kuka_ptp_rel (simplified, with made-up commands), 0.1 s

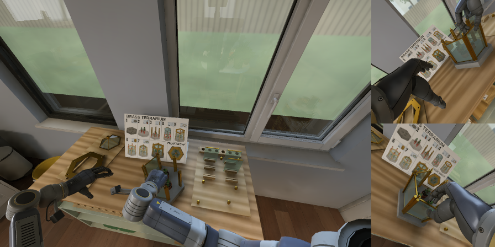R joints -45 24 -19 83 -36 -92 75, 421 101 177, 15 0 -99, 95 -28 14, 23, tips 15 28 124, 24 66 125, 6 65 124, -10 41 60, -22 40 55. L joints 86 23 -51 84 72 -82 -75, 446 354 174, 26 -22 -94, -72 60 -34, 96, tips 15 12 123, 21 -106 124, 4 -106 125, -13 -107 122, -28 -104 102. Torso joints 732. Base. Camera 117 -5 802, 75 -7 -65, -9 -100 0

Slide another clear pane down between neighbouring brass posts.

R: PTP_REL {A1 0.72, A2 0.07, A3 0.24, A4 2.51, A5 0.05, A6 -1.46, A7 -2.20}
R: GRIP(23.6)
R: SET_ring({ring_x -0.2, ring_y -1.7, ring_z 1.4})
R: SET_little({little_x -0.8, little_y 0.0, little_z 1.5})
